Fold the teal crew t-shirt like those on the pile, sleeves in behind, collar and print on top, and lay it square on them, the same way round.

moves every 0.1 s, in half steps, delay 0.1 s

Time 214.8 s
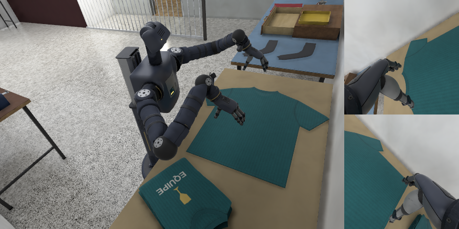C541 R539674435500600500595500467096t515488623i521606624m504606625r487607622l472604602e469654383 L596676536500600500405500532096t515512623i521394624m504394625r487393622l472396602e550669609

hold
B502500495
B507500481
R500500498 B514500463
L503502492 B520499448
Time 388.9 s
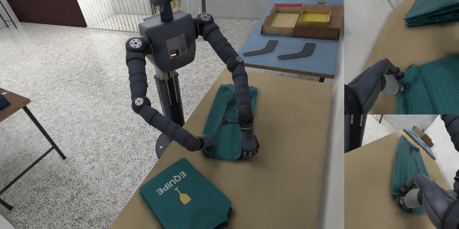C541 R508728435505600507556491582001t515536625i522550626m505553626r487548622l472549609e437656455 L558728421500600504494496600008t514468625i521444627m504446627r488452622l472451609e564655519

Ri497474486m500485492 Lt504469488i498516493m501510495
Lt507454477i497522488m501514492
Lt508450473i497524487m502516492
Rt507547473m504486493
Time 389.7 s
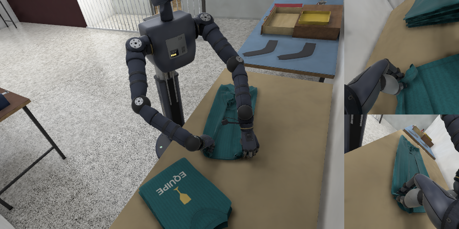C541 R508727435505600507556491582000t515537625i522551626m505553626r487548622l472549609e437656454 L558728421500600505494495600003t514466625i521447626m501447627r487452622l472451609e564655519

R500498502 L502496500
R502492504 L502490504
R503482508e488486493 L503482508
R505472512498500502500 L503472510500500498500
R505466514 L503466512
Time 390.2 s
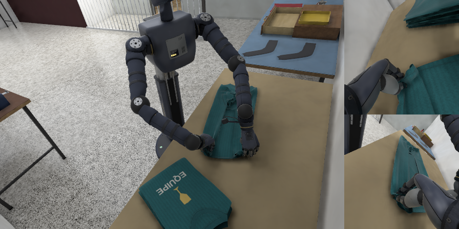C541 R508726436505600507556491582000t515537625i522551626m505553627r487548622l472549609e436655454 L558726422500600505494495600003t514466625i521447626m501447627r487452622l472451609e566654520

R505466514498500502500 L503468514
R505466512 L505468512
R505468514500500502500 L505468512502500498500
R503472512 L503472510
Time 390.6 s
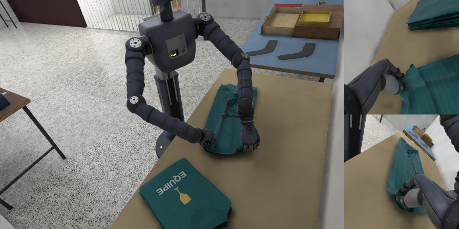C541 R509719439503600505557494582000t515537625i522551626m505553626r487547622l472549609e432651452 L559719424501600504494496600003t514466625i521447626m501447627r487452622l472451609e573652523

R503480510500500502500 L501478508
R502488504 L502486506
hold
L500500500
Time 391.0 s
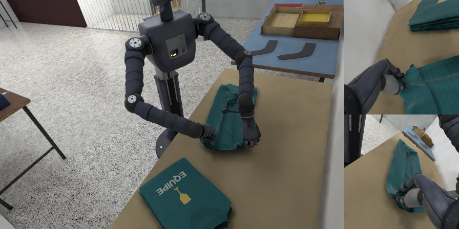C541 R510714441502600505557495582000t515537625i522551626m505553626r487547622l472549609e431650451 L560714426502600505494495600003t514466625i521447626m501447627r487452622l472451609e576651525

hold
hold
R500500502
hold
